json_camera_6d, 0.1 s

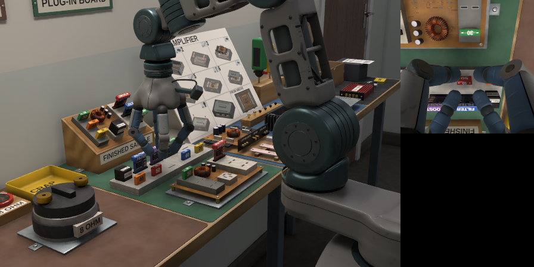R -84 30 1063, 1 95 31, -98 7 -17, 32, tips 0 -26 156, 25 0 157, 0 25 156, -26 0 156. Base. Camera 450, -2 -95 -32
{"arm": {"position": [-0.084, 0.030, 1.063], "rotation": [0.182, 0.306, -0.934, -0.983, 0.070, -0.168], "gripper": 0.032, "thumb": [0.000, -0.026, 0.156], "index": [0.025, 0.000, 0.157], "middle": [0.000, 0.025, 0.156], "ring": [-0.026, 0.000, 0.156]}, "base": [0.000, 0.000, 0.000]}

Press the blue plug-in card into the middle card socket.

{"arm": {"position": [-0.116, 0.026, 1.087], "rotation": [0.182, 0.309, -0.934, -0.983, 0.068, -0.169], "gripper": 0.034, "thumb": [0.000, -0.027, 0.156], "index": [0.027, 0.000, 0.157], "middle": [0.000, 0.027, 0.157], "ring": [-0.027, 0.000, 0.157]}, "base": [0.000, 0.000, 0.000]}
